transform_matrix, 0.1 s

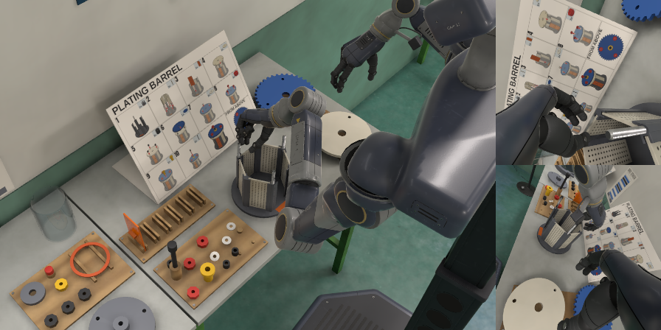R 363 -278 235, 0 0 -100, 47 88 0, 84, tips 15 -3 124, 24 96 125, 6 96 125, -10 40 66, -21 39 60. L 494 6 143, 11 45 -89, -96 27 2, 16, tips 15 -31 125, 24 -62 125, 6 -63 125, -10 -41 65, -22 -41 57. Base. Camera -102 819 1331, 37 -50 -78, -79 -61 2
right matrix: -0.880 0.475 0.001 0.363 0.475 0.880 0.004 -0.278 0.001 0.004 -1.000 0.235; gripper: 0.084; thumb: 0.015 -0.003 0.124; index: 0.024 0.096 0.125; middle: 0.006 0.096 0.125; ring: -0.010 0.040 0.066; little: -0.021 0.039 0.060
left matrix: -0.246 -0.963 0.107 0.494 -0.853 0.268 0.448 0.006 -0.460 0.019 -0.887 0.143; gripper: 0.016; thumb: 0.015 -0.031 0.125; index: 0.024 -0.062 0.125; middle: 0.006 -0.063 0.125; ring: -0.010 -0.041 0.065; little: -0.022 -0.041 0.057
base: 0.000 0.000 0.000

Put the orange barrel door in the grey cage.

right index: 0.024 0.096 0.126; middle: 0.006 0.097 0.125
left matrix: -0.356 -0.920 0.164 0.495 -0.813 0.391 0.431 0.010 -0.461 0.020 -0.887 0.188; gripper: 0.020; thumb: 0.015 -0.029 0.125; index: 0.024 -0.064 0.125; middle: 0.006 -0.064 0.125; ring: -0.010 -0.041 0.066; little: -0.021 -0.041 0.058
